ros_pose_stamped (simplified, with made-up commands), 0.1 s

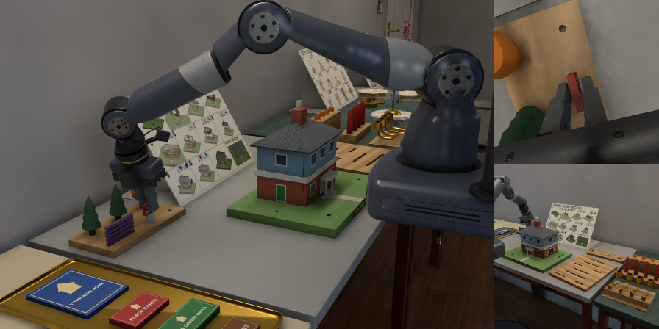R 636 210 57, -1 -31 -95, -100 2 0, 15. Base. Camera -77 1117 509, 44 -85 -30, -89 -45 -1
pose: {position: {x: 0.6360, y: 0.2101, z: 0.0573}, orientation: {x: 0.691, y: -0.706, z: 0.106, w: 0.112}}
gripper: {position: 0.0153}
base: {forward: 0.0000, left: 0.0000, turn_left: 0.000}

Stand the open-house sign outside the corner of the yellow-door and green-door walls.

pose: {position: {x: 0.6365, y: 0.2108, z: 0.0527}, orientation: {x: 0.691, y: -0.706, z: 0.107, w: 0.112}}
gripper: {position: 0.0152}
base: {forward: 0.0000, left: 0.0002, turn_left: 0.000}
